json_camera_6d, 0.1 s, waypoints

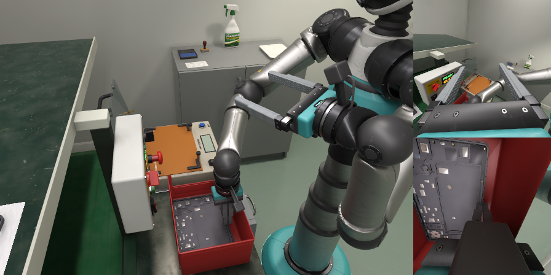R 62 248 877, 5 80 60, 98 -16 14, 3. L 96 -90 544, -62 -41 66, 74 -59 33, 80. Camera 745, 0 -80 -60
{"right": {"position": [0.062, 0.248, 0.877], "rotation": [-0.207, -0.584, 0.785, 0.977, -0.163, 0.136], "gripper": 0.003}, "left": {"position": [0.096, -0.090, 0.544], "rotation": [-0.253, -0.697, -0.671, 0.740, -0.586, 0.330], "gripper": 0.080}}

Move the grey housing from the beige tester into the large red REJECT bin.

{"right": {"position": [0.062, 0.248, 0.877], "rotation": [-0.206, -0.578, 0.789, 0.977, -0.172, 0.129], "gripper": 0.013}, "left": {"position": [0.096, -0.090, 0.544], "rotation": [-0.253, -0.697, -0.671, 0.740, -0.586, 0.330], "gripper": 0.080}}
